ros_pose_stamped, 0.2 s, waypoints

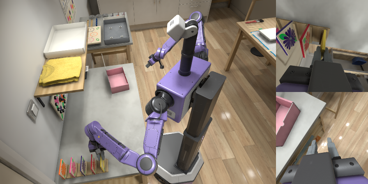R 480 -241 123, 57 -1 -82, -3 -100 0, 34. L 228 574 105, -25 23 -94, -69 -72 1, 11. Base. Camera -260 745 1150, 45 -50 -74, -78 -62 -6
right_pose: {position: {x: 0.4800, y: -0.2409, z: 0.1230}, orientation: {x: 0.953, y: -0.012, z: 0.301, w: 0.003}}
right_gripper: {position: 0.0336}
left_pose: {position: {x: 0.2276, y: 0.5739, z: 0.1047}, orientation: {x: -0.914, y: 0.367, z: 0.162, w: 0.062}}
left_gripper: {position: 0.0114}
base: {forward: 0.0000, left: 0.0000, turn_left: 0.000}

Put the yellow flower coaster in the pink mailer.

right_pose: {position: {x: 0.4804, y: -0.2412, z: 0.1230}, orientation: {x: 0.953, y: -0.012, z: 0.301, w: 0.003}}
left_pose: {position: {x: 0.2276, y: 0.5738, z: 0.1084}, orientation: {x: -0.916, y: 0.362, z: 0.163, w: 0.062}}
left_gripper: {position: 0.0000}
base: {forward: 0.0002, left: 0.0000, turn_left: 0.001}
